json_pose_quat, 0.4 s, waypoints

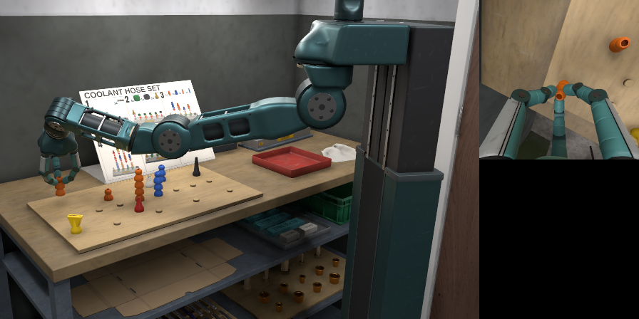R 701 -266 83, 10 -27 -96, -33 90 -28, 13, tips 0 -13 151, 14 8 152, -13 7 152. Base. Camera 447 1045 548, -17 -94 -31, -99 17 2
{"arm": {"position": [0.701, -0.266, 0.083], "rotation": [0.026, -0.175, 0.974, -0.141], "gripper": 0.013, "thumb": [0.000, -0.013, 0.151], "index": [0.014, 0.008, 0.152], "middle": [-0.013, 0.007, 0.152]}, "base": [0.000, 0.000, 0.000]}

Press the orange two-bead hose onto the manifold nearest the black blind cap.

{"arm": {"position": [0.675, -0.169, 0.183], "rotation": [0.031, -0.223, 0.965, -0.130], "gripper": 0.020, "thumb": [0.000, 0.012, 0.136], "index": [-0.019, -0.011, 0.125], "middle": [0.019, -0.011, 0.126]}, "base": [0.000, 0.000, -0.001]}
